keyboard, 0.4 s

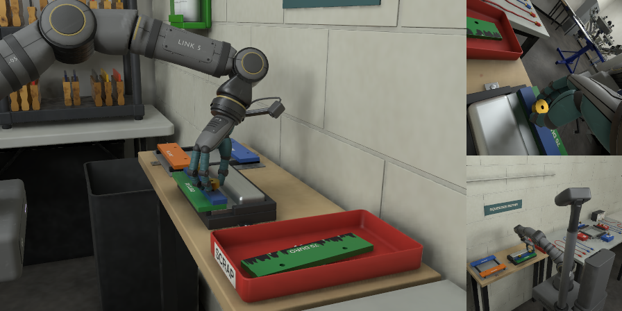R -36 278 805, 0 100 1, -68 1 -73, 23, tips 14 21 104, 21 56 105, 5 58 105. Base. Camera 342, 0 27 96, 100 0 0

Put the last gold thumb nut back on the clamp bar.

> r1 q51 z12 thumb 0 -5 0 index 0 6 0 middle 0 4 0
